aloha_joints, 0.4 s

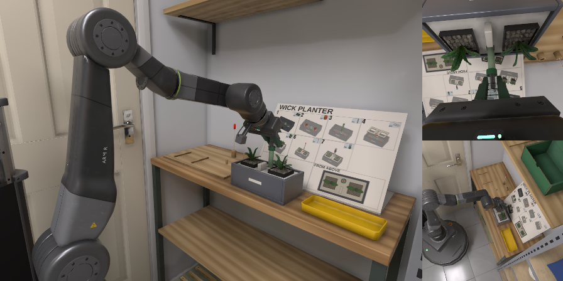R joints -56 20 81 1 32 -1, 457 466 156, 41 60 -68, -83 56 0, 19. Torso joints 275. Base. Camera 429 -360 357, -21 95 -24, 98 22 1
[-0.969, 0.350, 1.407, 0.009, 0.567, -0.010, 0.17, 0.275, 0.000, 0.000, 0.000]

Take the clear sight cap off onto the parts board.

[-0.969, 0.336, 1.365, 0.008, 0.623, -0.010, 0.00, 0.275, 0.000, 0.000, 0.000]
